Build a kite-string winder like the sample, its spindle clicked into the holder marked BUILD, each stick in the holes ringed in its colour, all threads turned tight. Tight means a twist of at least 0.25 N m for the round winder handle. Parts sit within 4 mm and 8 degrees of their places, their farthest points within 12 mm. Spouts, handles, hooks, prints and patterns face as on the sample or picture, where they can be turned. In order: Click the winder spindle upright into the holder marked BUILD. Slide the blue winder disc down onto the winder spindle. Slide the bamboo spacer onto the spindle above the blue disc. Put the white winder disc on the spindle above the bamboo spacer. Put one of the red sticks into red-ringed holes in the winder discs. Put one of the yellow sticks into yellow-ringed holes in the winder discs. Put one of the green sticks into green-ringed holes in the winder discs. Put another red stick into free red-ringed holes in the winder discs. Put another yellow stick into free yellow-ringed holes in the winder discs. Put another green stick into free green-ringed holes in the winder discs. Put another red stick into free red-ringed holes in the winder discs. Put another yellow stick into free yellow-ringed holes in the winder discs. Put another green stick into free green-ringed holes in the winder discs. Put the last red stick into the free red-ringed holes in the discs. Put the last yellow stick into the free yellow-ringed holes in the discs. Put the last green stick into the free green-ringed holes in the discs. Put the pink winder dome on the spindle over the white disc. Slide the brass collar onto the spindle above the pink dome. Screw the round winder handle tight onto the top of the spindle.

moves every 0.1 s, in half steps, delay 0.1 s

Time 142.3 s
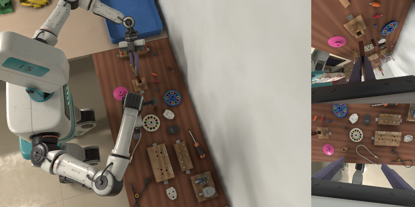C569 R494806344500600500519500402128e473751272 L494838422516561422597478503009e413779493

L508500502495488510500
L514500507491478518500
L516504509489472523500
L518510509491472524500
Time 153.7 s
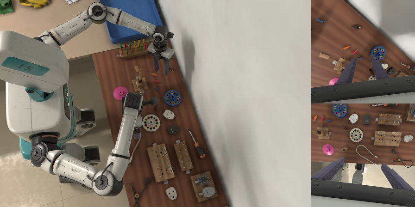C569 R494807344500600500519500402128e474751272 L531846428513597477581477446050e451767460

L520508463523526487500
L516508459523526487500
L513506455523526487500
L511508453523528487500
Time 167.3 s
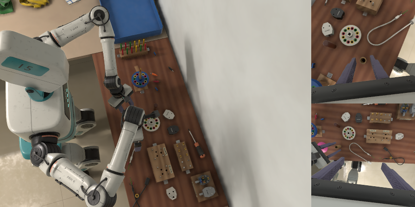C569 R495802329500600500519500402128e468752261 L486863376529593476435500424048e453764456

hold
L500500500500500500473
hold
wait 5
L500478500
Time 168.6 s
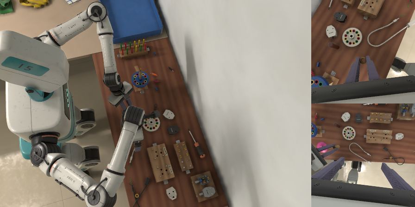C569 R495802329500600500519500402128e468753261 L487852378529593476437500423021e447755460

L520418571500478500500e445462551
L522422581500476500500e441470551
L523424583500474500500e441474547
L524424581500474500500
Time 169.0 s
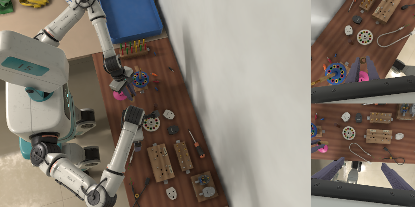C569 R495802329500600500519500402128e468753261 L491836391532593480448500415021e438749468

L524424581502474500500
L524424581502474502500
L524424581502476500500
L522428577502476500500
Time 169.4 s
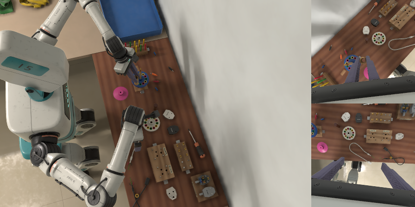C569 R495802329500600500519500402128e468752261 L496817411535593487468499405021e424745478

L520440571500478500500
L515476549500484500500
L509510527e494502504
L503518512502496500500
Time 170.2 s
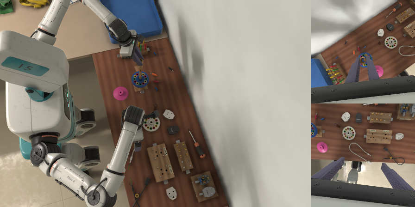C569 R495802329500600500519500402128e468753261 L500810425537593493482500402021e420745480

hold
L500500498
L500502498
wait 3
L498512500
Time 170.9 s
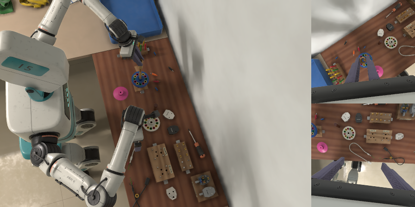C569 R495802329500600500519500402128e468752261 L500810424537593493482500402021e420745480

L498524498
L504536500498500506500
L508542500497500510500
L508538500498500508500
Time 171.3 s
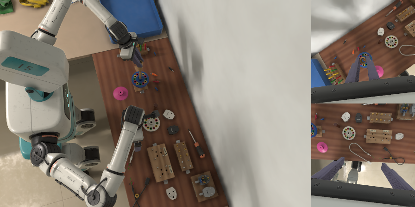C569 R495802329500600500519500402128e468752261 L500816424534594492482498402021e423748480

L504528500
L494514504
L488506503500500500500
L490506497
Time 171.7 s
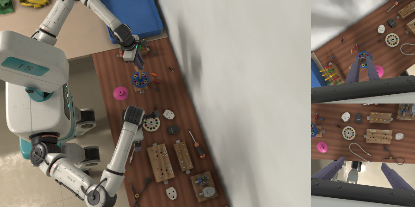C569 R495802329500600500519500402128e468752261 L501820424532594491482497402021e424749480

L494506492
L496514496502500498500
L496524500502500492500
L496518502500500492500e492502506
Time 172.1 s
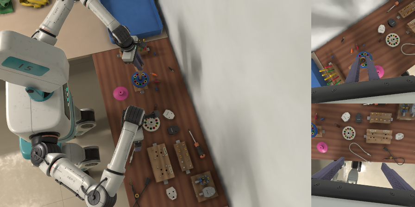C569 R495802329500600500519500402128e468753261 L500822424534594493482499402021e423749480

hold
hold
hold
L500500500
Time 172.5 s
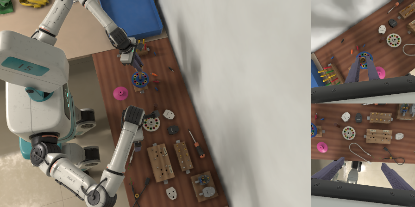C569 R495802329500600500519500402128e468753261 L500824424537593493482499402021e422749481

L500510500
L500532500
L500552500
L500566500
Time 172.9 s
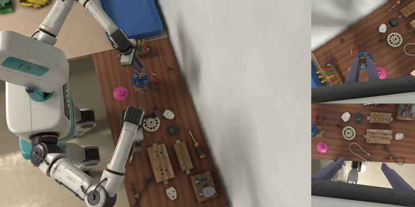C569 R495802329500600500519500402128e468752261 L500831424537593493482500402021e424752481

L500562500
L500548500e512512497
L500528500
L500510500
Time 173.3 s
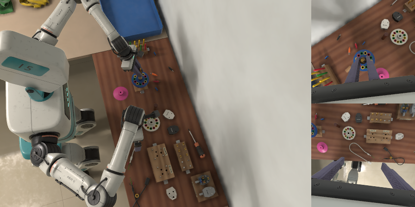C569 R495802329500600500519500402128e468753261 L500841424537592493482500402021e426755481

L498504500
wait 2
L498502500500500502520
L498498500
L492482502
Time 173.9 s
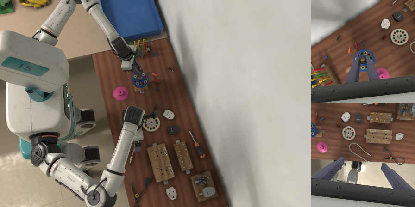C569 R495802329500600500519500402128e468753261 L500841424537593493482500402021e426755481

L484460503
L476432503500502500500
L472412500500504500509
L483402487500508500500e472464498
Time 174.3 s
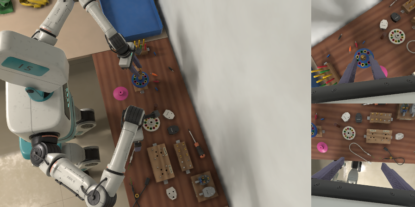C569 R495802329500600500519500402128e468753261 L497833424537593493481500402041e422752483

L498402472500512500500
L513420449500520502500
L520452429500524502500
L525504419500524500500
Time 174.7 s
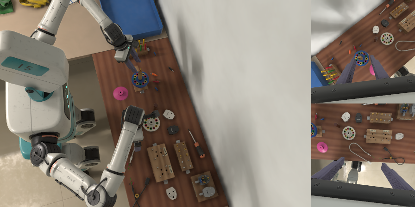C569 R495802329500600500519500402128e468752261 L496811416536593488470500405050e422744478

L527548417500522500500
L526572421500520500500e565510454
L524578423500518498500
L522578425498518498500
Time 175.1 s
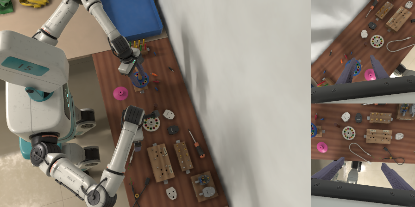C569 R495802329500600500519500402128e468752261 L501820401533593484456500410050e433745470

L522580427498518500500
L524580427498518498500
L522580427500518498500
L522578429500516498500
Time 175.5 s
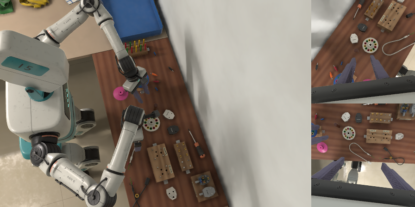C569 R495802329500600500519500402128e468752261 L506837385531593479444500417050e447752459

L524578435498514498500e543544442
L521578451498510500500
L518574467500506500500
L515560481
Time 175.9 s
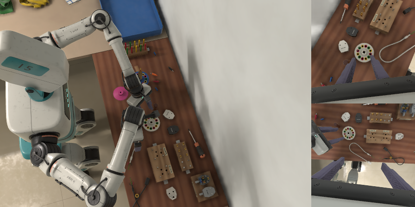C569 R495802329500600500519500402128e468752261 L510854371528593476436500423050e456762447

L513544491
L506524496
L502508500
hold
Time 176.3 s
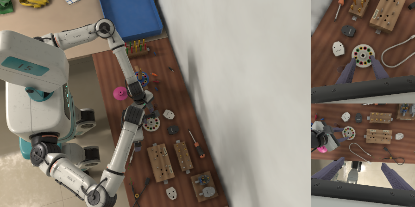C569 R495802329500600500519500402128e468752261 L513864368528593476435500424050e459769442

hold
hold
L504512496
L510526493
L513534489
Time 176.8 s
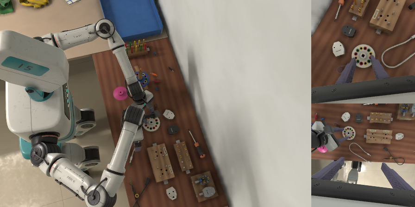C569 R495802329500600500519500402128e468752261 L513865367528593476435500424050e460771441

L513532491
L508528492
L506522494
hold
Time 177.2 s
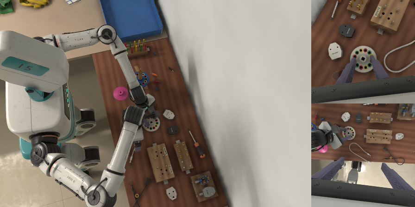C569 R495802329500600500519500402128e468752261 L516871365528593476435500424050e461775439

hold
L500500500
L500500500500500500460
L500500500500500500460
L500500500500500500460
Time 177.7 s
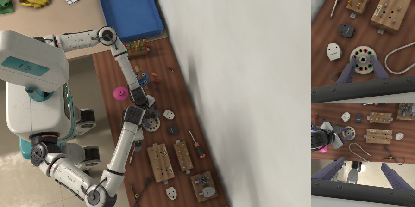C569 R495802329500600500519500402128e468752261 L516873365528593476435500424050e461776438

hold
L500500500500500500460
hold
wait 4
L500480500
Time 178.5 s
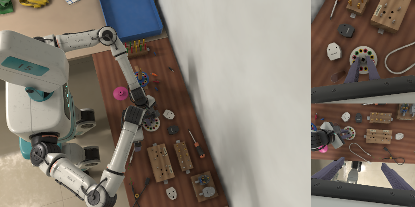C569 R495802329500600500519500402128e468752261 L516873365528593476435500424023e461776438

L500456500
L500434508
L495420518
L490410534500498500500e478442539
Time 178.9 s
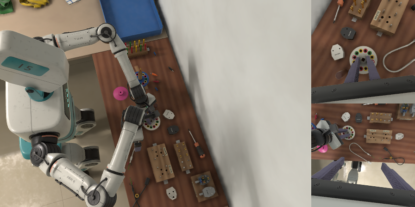C569 R495802329500600500519500402128e468752261 L516865366528593476435500424023e460771440

L485408547e469440550
L485410555500498500500e463448556
L485412559500498502500e459454556
L483410559500498502500
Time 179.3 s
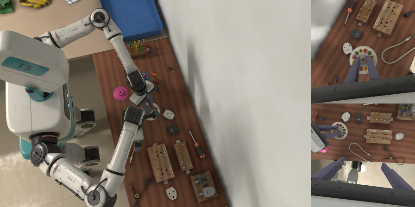C569 R495802329500600500519500402128e468753261 L513845375529593476436500423023e454759451

L483410559500496500500
L482416563
L480422569500498502500
L477436581500496502500
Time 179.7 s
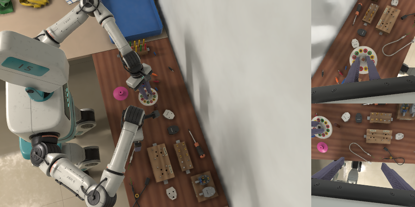C569 R495802329500600500519500402128e468753261 L509825388530592476438500422023e443751463

L475452591
L472472599502498500500
L472490601502498502500e435510558
L473504591500496502500
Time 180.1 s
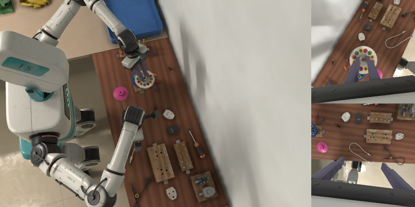C569 R495802329500600500519500402128e468753261 L503814410530592477440500420023e427751479

L478512575
L487524549
L495530522
L500522506
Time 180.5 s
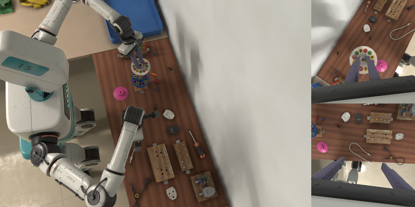C569 R495802329500600500519500402128e468753261 L499817424530592477441499419023e419755485

hold
L500500500
hold
L500500498
L500510498
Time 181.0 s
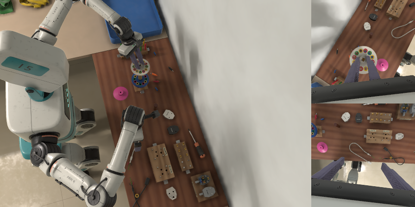C569 R495802329500600500519500402128e468752261 L499820424530593477441500419023e419756486

L502524496502500502500
L502536496504500506500
L504542498506500508500
L504538498504500506500
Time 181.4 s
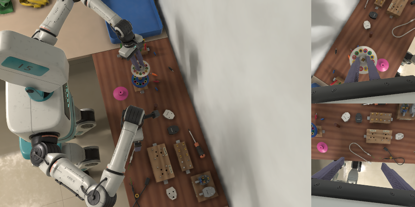C569 R495802329500600500519500402128e468752261 L499824424528594479441499419023e422757485

L502528498502500504500
L498514504
L494508508
L492506504
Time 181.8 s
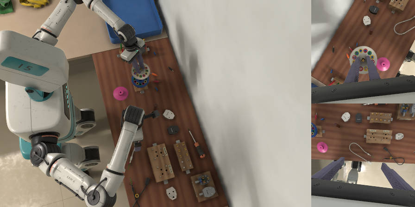C569 R495802329500600500519500402128e468752261 L500830424525595480441499419023e424758484

L490506497500500500500e496494500
R500500500 L494512498498500496500
L500514500496500492500
L500516500496500494500
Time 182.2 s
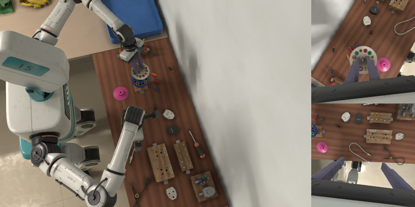C569 R495802329500600500519500402128e468753261 L499831424527594480441500419023e423758485

L500516500
L500510500
L500504500
hold
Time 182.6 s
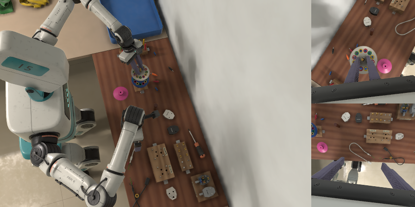C569 R495802329500600500519500402128e468753261 L499834424530593478441500419023e422760486

hold
L500502500500500502519
L500498500
L494482504
L487464511
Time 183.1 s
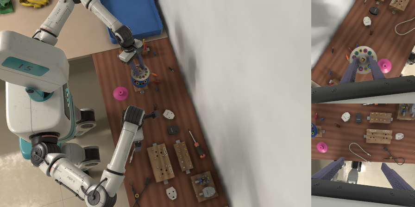C569 R495802329500600500519500402128e468753261 L499833424529593478441500419042e421760486

L478448529502500502500
L473446547504498506475
L474480571507492512500
L479520591511490517500e477504511
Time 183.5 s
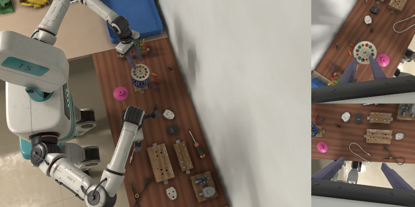C569 R495802329500600500519500402128e468753261 L494823432527594480442500418042e416758488

L480542599511488521500e488508507
L480542601513488521500e494510506
L480542599513488521500e498510504
L482544599513488521500
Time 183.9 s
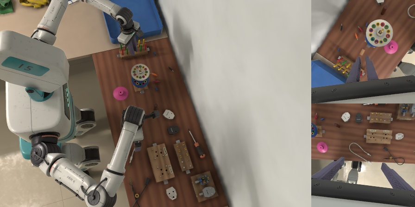C569 R495802329500600500519500402128e468753261 L489833456512599491451498413017e412761490

L483544591513490519500
L486544577511492515500
L489542549507494510500
L497536524506496504500
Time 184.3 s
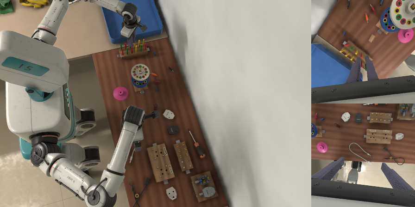C569 R495802329500600500519500402128e468753261 L486841471501600498456499410017e413763491

L500520508
L500508500
L500500500500500500500
L500500500
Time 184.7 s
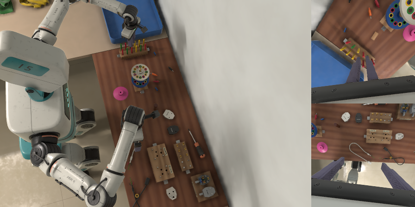C569 R495802329500600500519500402128e468753261 L486845473500600500457500410017e414765491

L500502498
L500516498
L500532498
L500538498
L500534500
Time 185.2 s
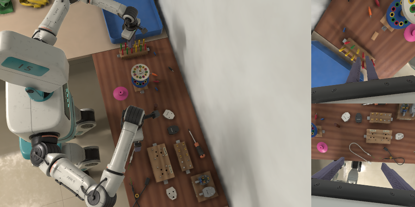C569 R495802329500600500519500402128e468753261 L486850473500600500457500410017e415766491

L500520500
L500508500
hold
L500500500500500500483
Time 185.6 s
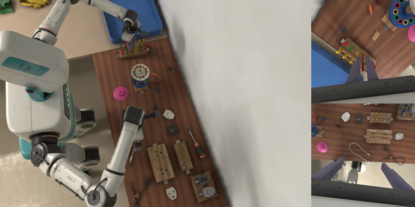C569 R495802329500600500519500402128e468753261 L486854473500600500457500410017e415767491

hold
hold
hold
hold
hold
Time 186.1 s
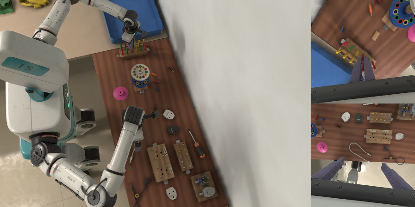C569 R495802329500600500519500402128e468753261 L486854473500600500457500410007e415767491

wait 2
L500478500
L500454500e496480498
L500428500e490470497
L500410500e492468496
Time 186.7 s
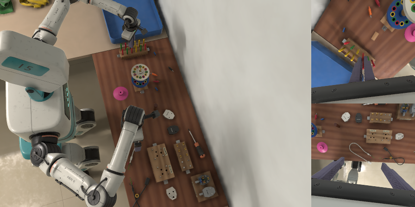C569 R495802329500600500519500402128e468753261 L486844473500600500457500410007e414764491

L502398494500498500500
L507398484500496502500
L518408463500488502500
L527418441500482502500
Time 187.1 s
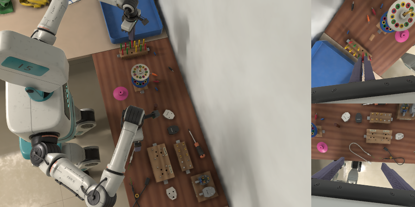C569 R495802329500600500519500402128e468753261 L487825470500600500459500409007e414758489

L532424430500478500500
L534428424500476500500e543452454
L537440420500476500500e547454447
L539452414500478500500
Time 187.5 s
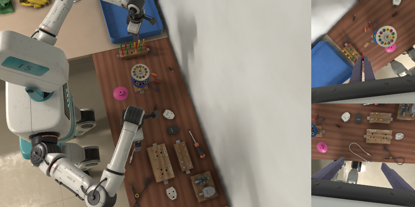C569 R495802329500600500519500402128e468752261 L494809455500600500475500403007e422749481

L541470408500478500500
L543486406500478498500
L539510418500480498500
L530528436498486498500
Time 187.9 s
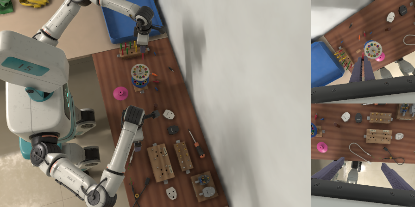C569 R495802329500600500519500402128e468753261 L503803435500600501492501400007e434743468

L516540465498492500500
L507540488
L500526500
hold
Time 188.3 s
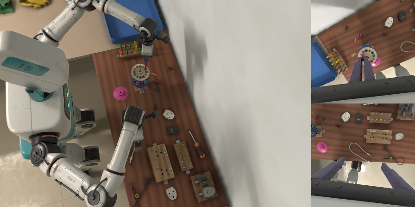C569 R495802329500600500519500402128e468753261 L506812428500600500497500400007e440746463

hold
L500500500
L500502500
L500510500
L500520498
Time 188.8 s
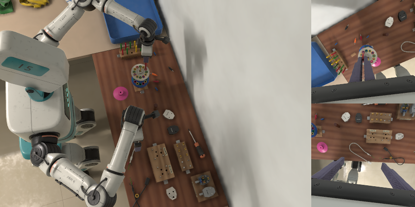C569 R495802329500600500519500402128e468753261 L506812428500600500497500400007e440746464

L502530498e502504500
L500538500
L500552500
L500566500
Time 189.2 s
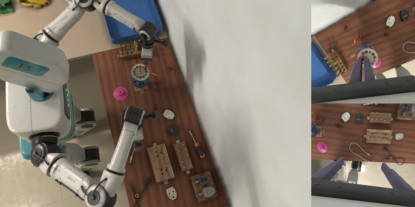C569 R495802329500600500519500402128e468753261 L506819428500600500497500400007e441748464

L500566502
L500556500
L500540500
L500526500500500500510
